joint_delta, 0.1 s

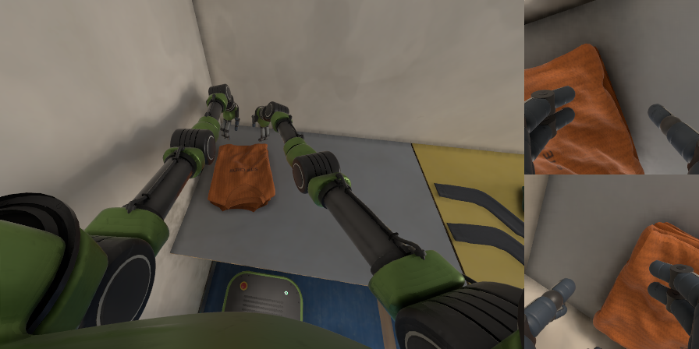R joints -22 60 26 29 -34 150, 808 132 150, 17 23 -96, -77 -58 -27, 72, tips 0 -45 146, 12 45 146, -12 43 146. L joints 5 62 25 13 -60 153, 799 271 134, -17 6 -98, 93 -32 -18, 72, tips 0 45 146, 12 -44 147, -12 -44 146. Torso joints 623. Base. Head 8 56. Camera 107 12 817, 55 8 -83, 14 -99 0

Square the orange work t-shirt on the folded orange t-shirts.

R499513509471459530501t500501500i500500500m500500500 L497506517485462513501t500500500i500500500m500500500
